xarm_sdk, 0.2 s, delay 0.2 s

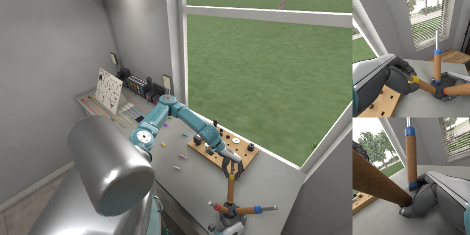R 459 154 17, -2 93 -37, 100 3 0, 60, tips 15 9 124, 23 85 126, 7 84 125. L 460 248 161, 2 -47 -88, -100 -2 -2, 18, tips 14 -29 124, 23 -61 125, 6 -63 124. Base. Camera 286 -167 863, -11 75 -65, 99 9 -6
right.set_servo_cartesian([458.6, 154.0, 17.0, 179.4, -68.5, 92.1])
right.set_gripper_position(532)
right.move_thumb(14.7, 9.3, 124.1)
right.move_index(23.5, 85.0, 125.5)
right.move_middle(6.7, 83.7, 125.2)
left.set_servo_cartesian([459.6, 247.8, 161.4, -178.9, -28.1, -89.5])
left.set_gripper_position(158)
left.move_thumb(14.5, -29.1, 123.7)
left.move_index(23.4, -61.1, 124.6)
left.move_middle(5.5, -62.8, 123.9)
base.move(0.0, 0.0, 0.0)

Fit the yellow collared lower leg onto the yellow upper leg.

right.set_servo_cartesian([458.4, 156.0, 17.0, 179.7, -68.6, 92.1])
right.set_gripper_position(398)
right.move_thumb(15.8, 27.1, 122.2)
right.move_index(22.5, 76.1, 125.5)
right.move_middle(5.9, 73.8, 124.1)
left.set_servo_cartesian([457.3, 245.5, 153.3, -180.0, -28.0, -89.3])
left.set_gripper_position(27)
left.move_thumb(17.1, -55.6, 114.0)
left.move_index(21.6, -49.0, 120.3)
left.move_middle(5.5, -51.7, 119.8)
base.move(0.0, -0.1, 0.0)
